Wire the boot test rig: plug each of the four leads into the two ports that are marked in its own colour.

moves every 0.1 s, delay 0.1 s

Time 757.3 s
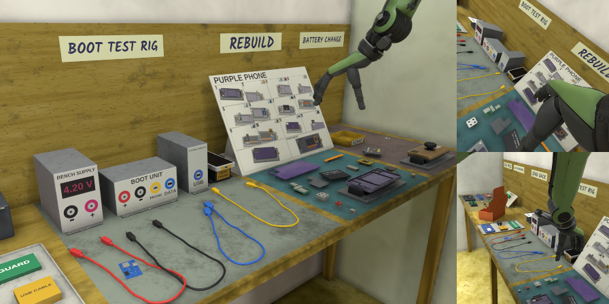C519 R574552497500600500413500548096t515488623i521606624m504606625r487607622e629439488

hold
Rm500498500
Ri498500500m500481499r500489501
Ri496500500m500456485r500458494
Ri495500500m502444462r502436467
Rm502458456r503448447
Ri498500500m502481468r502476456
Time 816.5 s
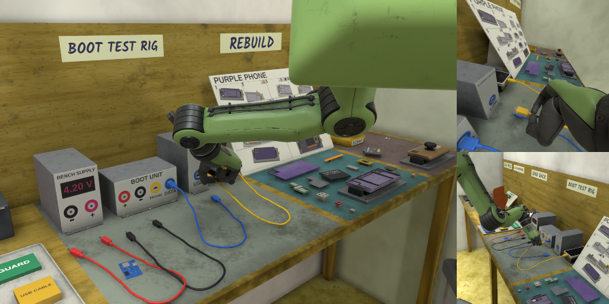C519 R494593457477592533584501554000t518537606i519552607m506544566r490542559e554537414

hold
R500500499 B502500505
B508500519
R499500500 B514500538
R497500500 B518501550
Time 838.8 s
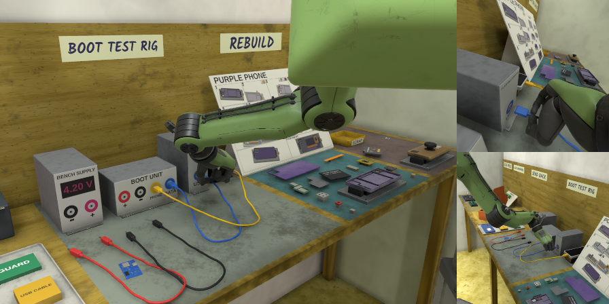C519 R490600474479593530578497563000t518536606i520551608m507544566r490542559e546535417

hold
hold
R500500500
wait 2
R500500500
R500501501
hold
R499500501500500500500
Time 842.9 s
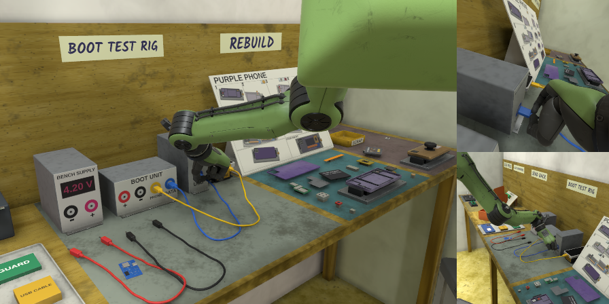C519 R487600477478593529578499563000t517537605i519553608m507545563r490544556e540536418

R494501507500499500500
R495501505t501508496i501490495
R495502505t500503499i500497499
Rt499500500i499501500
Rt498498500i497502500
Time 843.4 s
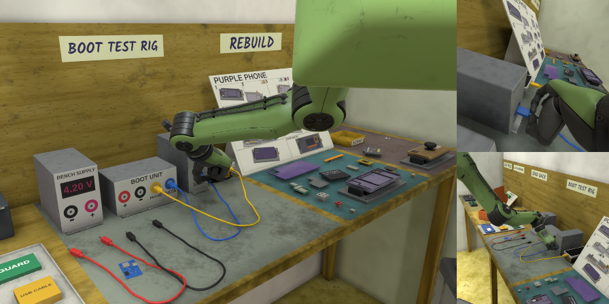C519 R488601477478593529578498563000t518537606i521553608m507545563r490544556e542536418

Rt500498500i499503500
R495500504
Rt500497500i499505502
R498500503t500499500i499506502
R500501501500500500500i499506502
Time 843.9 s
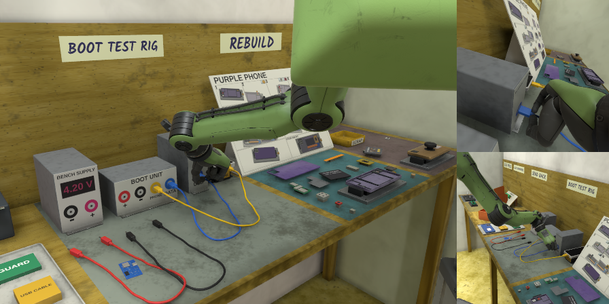C519 R487601477478593529577498563000t517535606i519554606m507545563r490544556e542536418

Ri499505502
Ri500503501
Ri501499500
hold
R500499499t501497501i499503499m500499502r500499502
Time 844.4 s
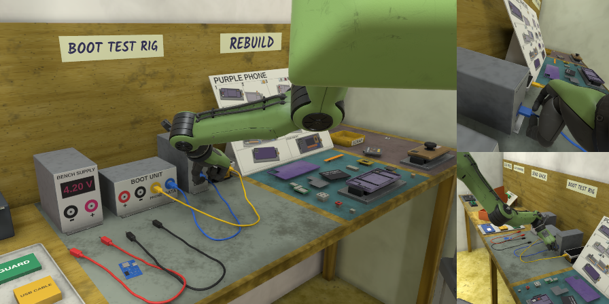C519 R487601478478593529577498563004t516534606i519561608m507545563r490544556e542536418

R501490499502500499500t502496501m500498506r500498506
R503481497503500498500t502496501m500498507r500497506
R509481486503502499500t501498500m499499507r500498507
R516488472503504500500m499500506r500499505
R524497461502506501500t499500500
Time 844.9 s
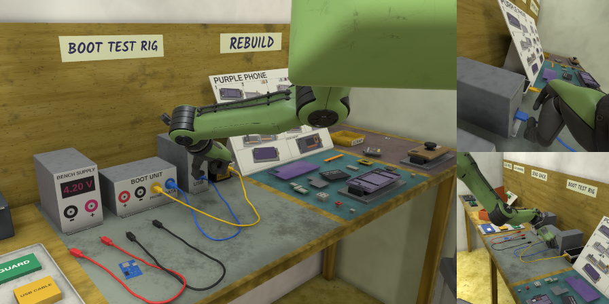C519 R490595474480592533579495562008t518530606i518564608m506543571r490540563e548534419

R529503455500507502500
R533506453499508502500r500500501
R534504456499508501500
R532502461499508500500
R528500466499507500500
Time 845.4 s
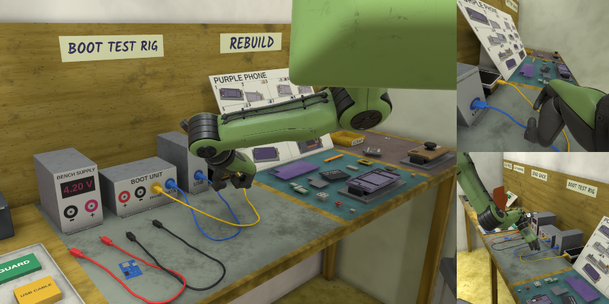C519 R504595454481591536585497552008t517530606i518564608m506543574r490540566e561534414

R522499474499506500500
R516499482500504500500
R508500491500502500500
hold
hold
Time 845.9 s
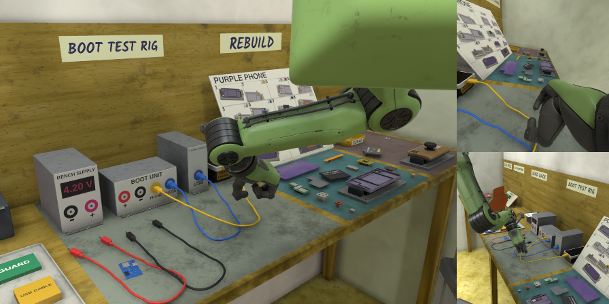C519 R515595442484591537589497545008t517530606i518564608m506543574r490540566e570534410

hold
R500500499
hold
B501500505
B503500517
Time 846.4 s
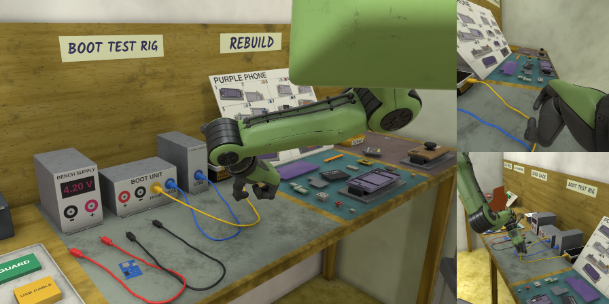C519 R515595442484592537589497545008t517530606i518564608m506543574r490540566e569534410

R499500500 B506500535
R497500500 B509500550
B511501559
B511501561
R500500499500500500500 B510500558
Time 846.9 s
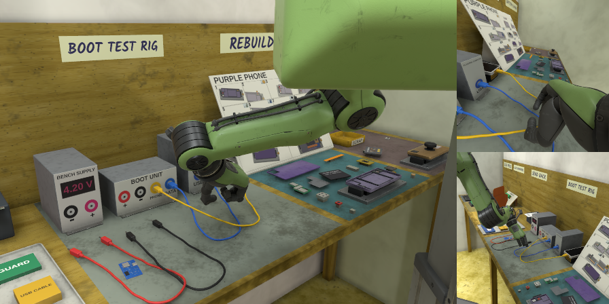C519 R490595435478592534581498559008t517530606i518564608m506543574r490540566e547534413

B508500549
B506500536
B502500519
R501500501
hold
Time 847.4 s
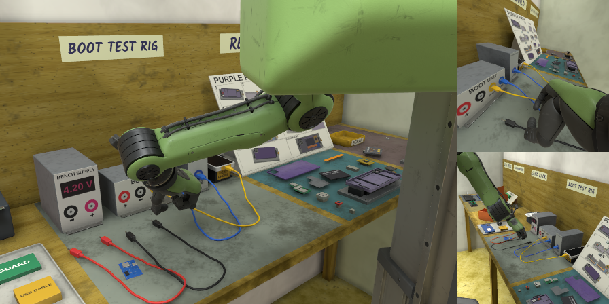C519 R472595427474592531573497569008t517530606i518564608m506543574r490540566e534534413

hold
hold
hold
hold
hold
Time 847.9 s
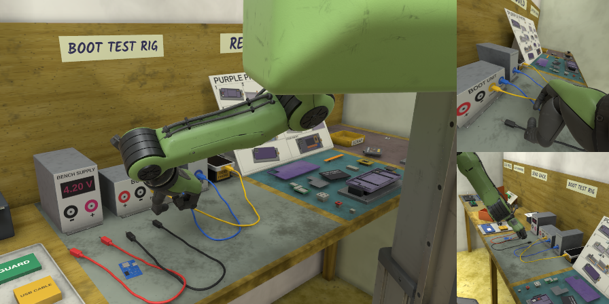C519 R472595427474592531572497569008t517530606i518564608m506543574r490540566e534534413

hold
R496507503499500501500
R492515506498499501500
R490522508497499501500
R490524509497499500500
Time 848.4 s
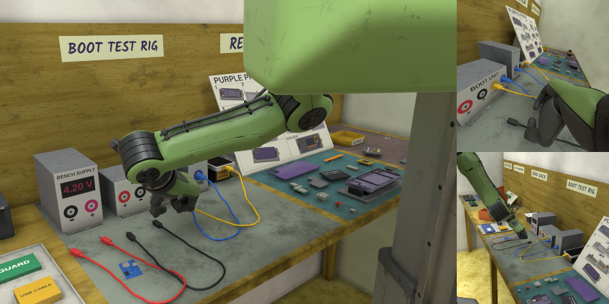C519 R471598429473592529572499569008t517530606i518564608m506543574r490540566e533535412

R492524508497500500500
R494522506497500499500
R496518503498501499500
R498513501498501499500
R500507500
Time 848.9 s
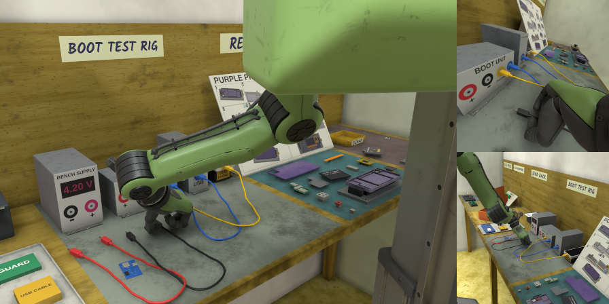C519 R467610432474593524572502569008t517530606i518564608m506543574r490540566e529539408

hold
Rt500505500i500496501
hold
hold
Ri500496501
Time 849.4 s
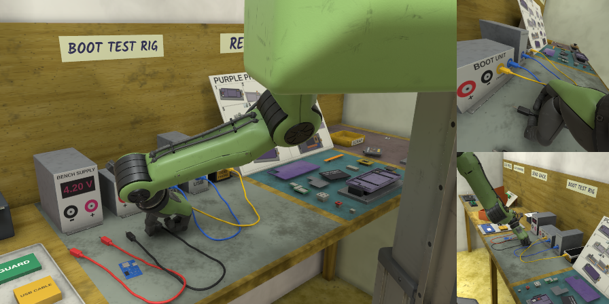C519 R467611432475594524572502569004t518533606i518562607m506543574r490540566e528539407

Ri500496501
Rt499498501
Rt499496500i500496501
Ri500496501
hold
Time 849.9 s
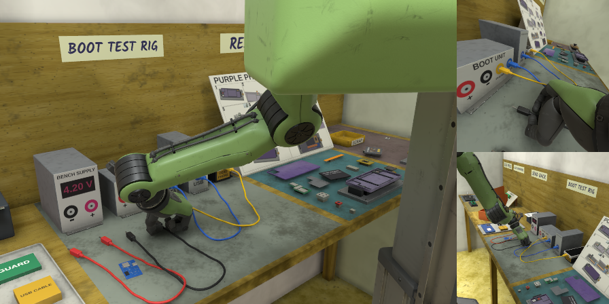C519 R467611432475594524572502569001t518534606i519557607m506543574r490540566e528539407

Rt500498501i500497501
Ri500497501
Ri500497501
Ri500499501
Rt500501500i500499500r500500499
Rt500504499i500498499m500500497r500500497
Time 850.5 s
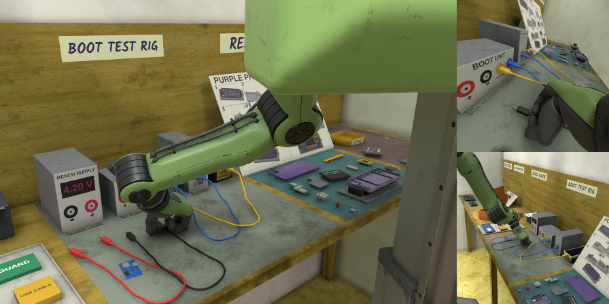C519 R467611432475594524572502569001t518533605i519553607m506543574r490540566e528539407

Rt500505498i501496498
Rt500505499m500500497r500500497
Rt500504499i501496499m500500497r500500497
Rt500504499m500500497
Ri500495499m500500497r500500497
